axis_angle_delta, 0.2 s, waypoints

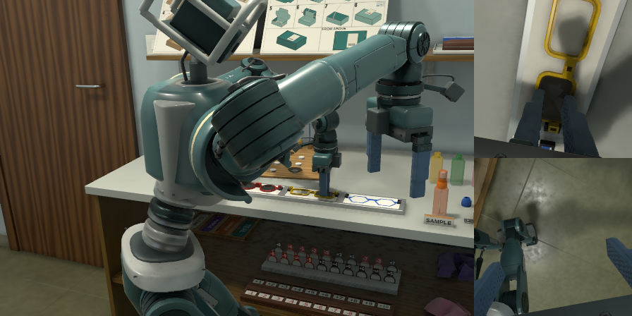R 250 -387 1087, 0 0 -100, -2 -100 0, 110. L 413 167 831, 1 0 -100, 65 76 1, 20. Base. Camera -191 -1003 1365, 27 91 -31, 95 -30 -5

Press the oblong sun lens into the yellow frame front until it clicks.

right position: 0.2 0.1 0.0; rotation: -0.11 0.54 0.83 0.4
left position: 0.0 0.0 1.0; rotation: 0.61 0.79 0.04 0.4
base: 0.0 0.0 0.0
